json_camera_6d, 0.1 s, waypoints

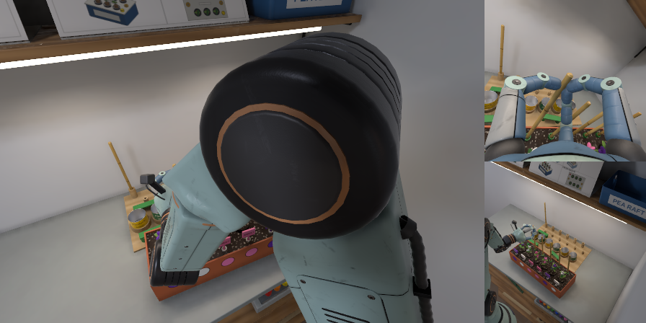R -163 23 592, -20 -59 78, 98 -11 17, 6, tips 0 -15 132, 9 6 130, -4 5 131. Base. Camera 1574, 0 -77 -63
{"arm": {"position": [-0.163, 0.023, 0.592], "rotation": [0.014, -0.801, -0.599, 0.980, -0.108, 0.167], "gripper": 0.006, "thumb": [0.000, -0.015, 0.132], "index": [0.009, 0.006, 0.130], "middle": [-0.004, 0.005, 0.131]}, "base": [0.000, 0.000, 0.000]}

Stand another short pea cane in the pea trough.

{"arm": {"position": [-0.163, 0.050, 0.614], "rotation": [0.005, -0.806, -0.592, 0.980, -0.115, 0.165], "gripper": 0.000, "thumb": [0.000, -0.011, 0.129], "index": [0.005, 0.004, 0.128], "middle": [0.000, 0.000, 0.127]}, "base": [0.000, 0.000, 0.000]}
